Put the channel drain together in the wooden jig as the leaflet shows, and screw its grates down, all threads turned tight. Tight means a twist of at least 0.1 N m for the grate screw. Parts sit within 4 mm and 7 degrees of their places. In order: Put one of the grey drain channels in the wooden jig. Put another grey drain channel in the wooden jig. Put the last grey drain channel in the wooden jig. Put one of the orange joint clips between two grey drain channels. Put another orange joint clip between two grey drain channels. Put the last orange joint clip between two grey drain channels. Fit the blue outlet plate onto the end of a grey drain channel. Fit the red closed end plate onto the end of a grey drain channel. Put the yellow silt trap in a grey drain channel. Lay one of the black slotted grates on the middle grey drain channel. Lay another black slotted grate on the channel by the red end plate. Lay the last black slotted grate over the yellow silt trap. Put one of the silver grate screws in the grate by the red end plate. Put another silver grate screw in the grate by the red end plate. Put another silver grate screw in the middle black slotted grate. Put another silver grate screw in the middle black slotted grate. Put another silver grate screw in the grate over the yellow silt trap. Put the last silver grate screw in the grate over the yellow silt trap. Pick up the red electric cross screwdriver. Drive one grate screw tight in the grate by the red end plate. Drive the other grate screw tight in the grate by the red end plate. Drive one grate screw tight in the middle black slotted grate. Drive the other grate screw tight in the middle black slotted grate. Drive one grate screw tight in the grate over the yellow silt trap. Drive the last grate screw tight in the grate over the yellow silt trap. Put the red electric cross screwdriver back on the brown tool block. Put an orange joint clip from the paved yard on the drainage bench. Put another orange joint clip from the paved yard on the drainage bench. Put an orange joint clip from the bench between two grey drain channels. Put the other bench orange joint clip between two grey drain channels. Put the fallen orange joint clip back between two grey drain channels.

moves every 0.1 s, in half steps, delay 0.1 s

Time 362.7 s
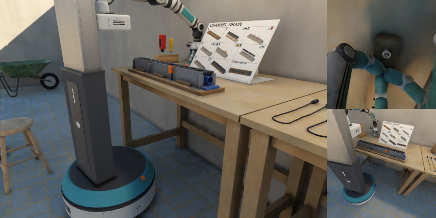C520 R560557675500600500597500474005t500490632i605466636m507509632r493509632l392465634e486449620

Ri499500501m496495496r504496497l504501503
Rt500505496i499500500l502501502
R498498500
R498494500i499500500l501500500
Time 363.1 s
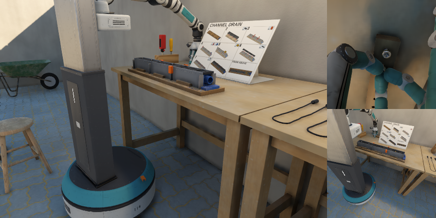C520 R560557675500600500597500474005t500490632i600467640m507509633r493508633l399467639e486449620

R498488500i495502503
R498484500i493502504l502500501
R498482500l505502503
R496478499i495502503l506502503
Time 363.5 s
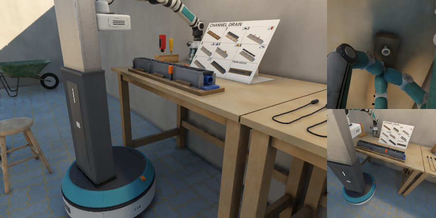C520 R560554676500600500597500474005t500490632i595469642m507509633r493508633l401468640e486447620

R498464499i496502502
R497448497l504501502
R487432481i497501501l505502502
R477420460500502500500
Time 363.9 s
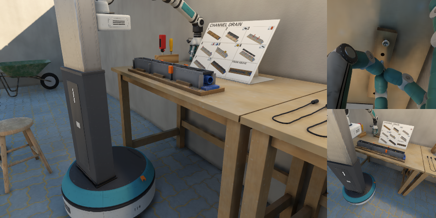C520 R559547675500600500597500474005t500490632i591471644m507509633r493508633l407470643e486441620

R468424438
R459438422498504500500
R456450408499504502500
R453460398499504502500
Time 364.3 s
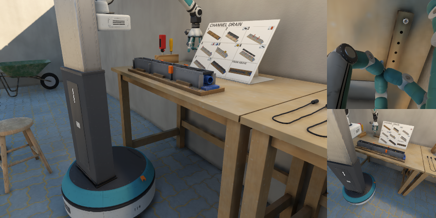C520 R552530660501600500596499472005t500490632i589471645m507509633r493508633l411471645e480410610

R454466394498504500500
R456470394498506500500
R462474390
R467478387499506502500
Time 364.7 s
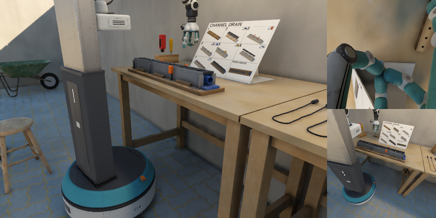C520 R542523636500600500595500469005t500490632i589471645m507509633r493508633l411471645e473393597

R473480387500506500500
R479482386500504500500
R483486385498504500500
R487488384498504500500
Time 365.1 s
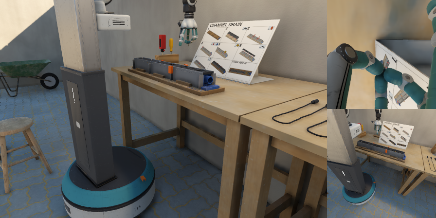C520 R537519610500600501594500466005t500490632i589471645m507509633r493508633l411471645e468384584

R489490383
R489492383r505497496
R489494385
R487494386
